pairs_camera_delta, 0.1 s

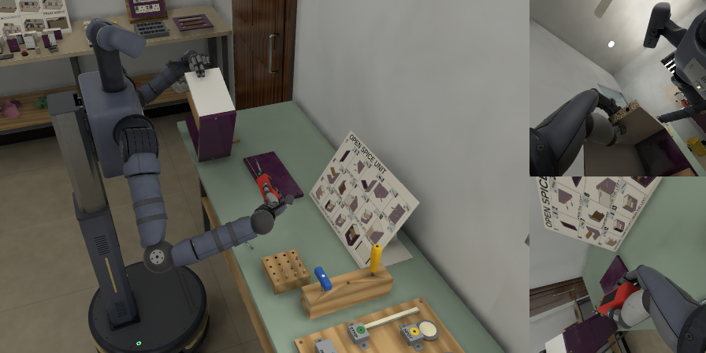R 20 42 1612, -23 -68 70, 60 46 65, 35, tips 14 22 124, 20 72 125, 3 72 125, -12 72 122, -28 67 110. L -252 -392 1884, 33 84 -44, -13 50 85, 9, tips 15 -34 124, 23 -58 125, 6 -58 125, -10 -43 56, -22 -42 51. Base. Camera 2086, 1 -78 -63

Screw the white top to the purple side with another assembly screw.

R: position x=+43 y=+5 z=-22 rotation rx=-9.0 ry=+2.2 rz=+1.1 grip=-15 thumb thumb_x=+5 thumb_y=+50 thumb_z=-25 index index_x=+0 index_y=-30 index_z=-11 middle middle_x=+1 middle_y=-17 middle_z=-6 ring ring_x=+1 ring_y=-7 ring_z=-1 little little_x=+0 little_y=+0 little_z=+0 | L: position x=+0 y=+0 z=+0 rotation rx=+0.1 ry=+0.0 rz=+0.0 grip=-9 thumb thumb_x=+7 thumb_y=-46 thumb_z=-29 index index_x=-5 index_y=+26 index_z=-13 middle middle_x=-2 middle_y=+25 middle_z=-15 ring ring_x=+0 ring_y=+0 ring_z=+0 little little_x=+0 little_y=+0 little_z=+0 | base forward=+0 left=+0 turn_left=+0.0
